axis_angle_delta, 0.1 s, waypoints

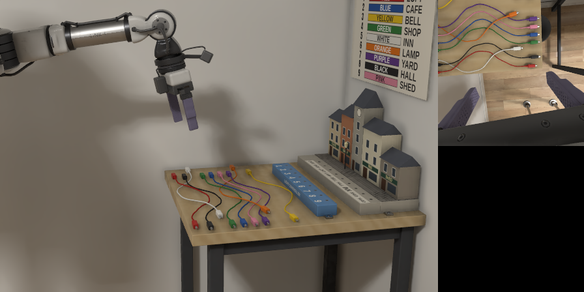R 691 334 235, 22 -1 -98, 16 -99 5, 110. Base. Camera 513 -961 517, 19 95 -25, 98 -20 0

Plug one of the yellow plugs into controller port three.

position: 4.4 -3.0 -1.4; rotation: -0.04 -0.93 0.36 0.6
